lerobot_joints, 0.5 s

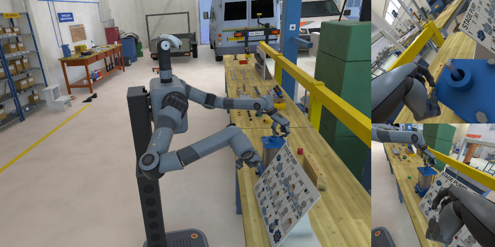R joints -36 48 41 131 100 -81 -12, 329 -381 284, -17 38 -91, 91 42 1, 11, tips 17 28 107, 26 65 108, 6 44 75, -13 40 67. L joints 53 22 -47 76 52 -58 1, 676 -36 225, 4 -4 -100, -65 76 -6, 10, tips 17 -27 107, 25 -63 109, 6 -44 73, -13 -41 65. Torso joints 803. Base. Camera -33 -1383 933, 11 92 -38, 99 -15 -7
{"right_j1.pos": -35.9, "right_j2.pos": 48.2, "right_j3.pos": 40.6, "right_j4.pos": 131.0, "right_j5.pos": 99.6, "right_j6.pos": -81.2, "right_j7.pos": -12.3, "right_grip.pos": 11, "right_thumb_x.pos": 17.1, "right_thumb_y.pos": 27.6, "right_thumb_z.pos": 107.3, "right_index_x.pos": 25.7, "right_index_y.pos": 65.5, "right_index_z.pos": 108.4, "right_middle_x.pos": 5.6, "right_middle_y.pos": 44.0, "right_middle_z.pos": 74.7, "right_ring_x.pos": -13.1, "right_ring_y.pos": 40.4, "right_ring_z.pos": 66.6, "left_j1.pos": 53.3, "left_j2.pos": 21.6, "left_j3.pos": -46.9, "left_j4.pos": 75.8, "left_j5.pos": 52.4, "left_j6.pos": -57.6, "left_j7.pos": 0.9, "left_grip.pos": 10, "left_thumb_x.pos": 17.2, "left_thumb_y.pos": -27.2, "left_thumb_z.pos": 107.1, "left_index_x.pos": 25.5, "left_index_y.pos": -63.5, "left_index_z.pos": 108.6, "left_middle_x.pos": 5.6, "left_middle_y.pos": -43.6, "left_middle_z.pos": 73.0, "left_ring_x.pos": -13.2, "left_ring_y.pos": -40.6, "left_ring_z.pos": 65.3, "t1.pos": 802.7, "forward.pos": 0.0, "left.pos": 0.0, "turn_left.pos": 0.0}

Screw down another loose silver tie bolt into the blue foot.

{"right_j1.pos": -35.9, "right_j2.pos": 48.3, "right_j3.pos": 40.5, "right_j4.pos": 131.2, "right_j5.pos": 99.4, "right_j6.pos": -81.1, "right_j7.pos": -12.2, "right_grip.pos": 11, "right_thumb_x.pos": 17.7, "right_thumb_y.pos": 27.2, "right_thumb_z.pos": 107.3, "right_index_x.pos": 25.2, "right_index_y.pos": 65.2, "right_index_z.pos": 108.2, "right_middle_x.pos": 5.6, "right_middle_y.pos": 44.1, "right_middle_z.pos": 74.3, "right_ring_x.pos": -13.2, "right_ring_y.pos": 40.4, "right_ring_z.pos": 66.7, "left_j1.pos": 48.5, "left_j2.pos": 16.0, "left_j3.pos": -48.4, "left_j4.pos": 79.1, "left_j5.pos": 20.3, "left_j6.pos": -66.4, "left_j7.pos": 43.2, "left_grip.pos": 1, "left_thumb_x.pos": 17.2, "left_thumb_y.pos": -31.8, "left_thumb_z.pos": 107.1, "left_index_x.pos": 25.1, "left_index_y.pos": -55.3, "left_index_z.pos": 108.8, "left_middle_x.pos": 5.6, "left_middle_y.pos": -43.7, "left_middle_z.pos": 75.4, "left_ring_x.pos": -13.2, "left_ring_y.pos": -40.7, "left_ring_z.pos": 66.8, "t1.pos": 802.7, "forward.pos": 0.0, "left.pos": 0.0, "turn_left.pos": 0.0}
